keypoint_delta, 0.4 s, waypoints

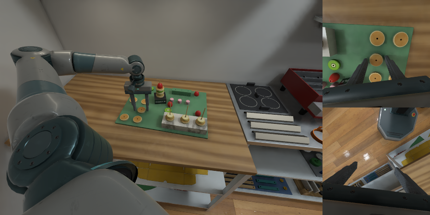R 464 341 20, 0 100 0, -68 0 73, 128. L -113 549 559, 0 100 0, -100 0 1, 59. Base. Head 47 44. Camera 579, 0 70 72, 100 0 0

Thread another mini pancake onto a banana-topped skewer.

R500500500499500500499499500 L500507499514500502486500502 B500500500 E500500
